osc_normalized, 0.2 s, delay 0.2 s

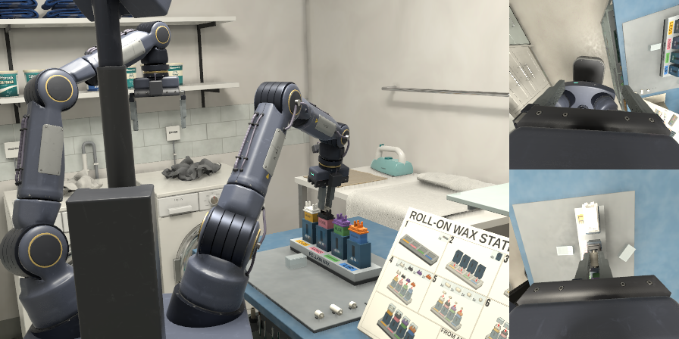R 492 -510 181, 22 8 -97, 34 -94 0, 15. L 374 -55 457, 0 0 -100, 0 -100 0, 110. Base. Camera -1096 -148 622, 98 -10 -20, -11 -99 -4

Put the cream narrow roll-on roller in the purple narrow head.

[0.000, 0.000, 0.000, 0.000, 0.000, 0.000, 0.53, 0.000, 0.000, 0.000, 0.000, 0.000, 0.000, -1.00, 0.000, 0.000, 0.000]
